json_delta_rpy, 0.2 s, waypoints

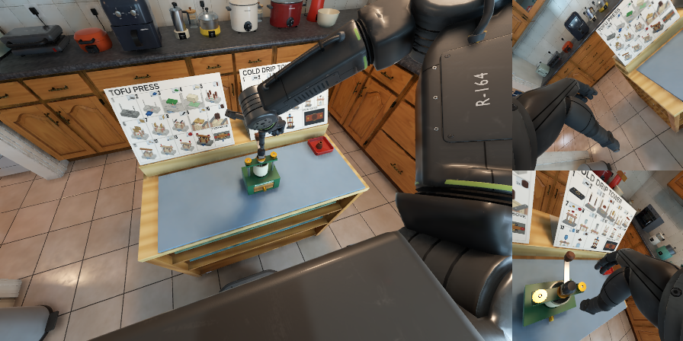R 503 -174 1069, 0 0 -100, 71 -70 0, 60, tips 13 3 104, 20 76 105, 5 76 105, -8 34 56, -17 33 50. L 325 490 1186, 0 0 -100, -100 0 0, 81, tips 13 10 103, 18 -89 104, 3 -89 105, -11 -90 102, -24 -88 86. Base. Head -17 54. Camera 122 -18 1464, 56 -17 -81, -29 -96 0

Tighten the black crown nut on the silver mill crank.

{"right": {"position": {"x": -53.0, "y": -51.6, "z": 11.6}, "rotation": {"roll": 0.2, "pitch": 0.5, "yaw": 17.0}, "index": {"index_x": 0.0, "index_y": 0.1, "index_z": 0.0}, "middle": {"middle_x": 0.0, "middle_y": -0.2, "middle_z": -0.4}, "ring": {"ring_x": -0.1, "ring_y": 0.0, "ring_z": -0.8}, "little": {"little_x": 0.2, "little_y": 0.0, "little_z": 0.3}}, "left": {"position": {"x": -0.1, "y": -1.3, "z": 0.6}, "rotation": {"roll": 0.1, "pitch": 0.0, "yaw": 0.0}}, "base": {"forward": -0.2, "left": 0.0, "turn_left": 0.0}}
